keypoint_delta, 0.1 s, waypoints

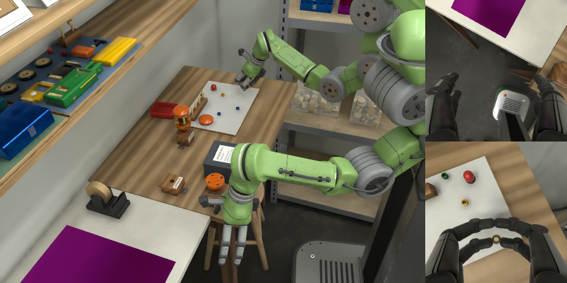R 73 927 1389, -31 91 29, 69 0 73, 0, tips 18 -9 130, 18 4 130, -18 13 130, -18 -13 130. L -22 828 579, -26 97 -2, -8 0 100, 126, tips 18 74 147, 18 -74 147, -18 -74 147, -18 74 147. Base. Camera 979, -4 66 75, 100 7 0

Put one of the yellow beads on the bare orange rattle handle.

R500500501497500495503500501t500501499i500498499m500499500r500501500 L500500499 B500500500
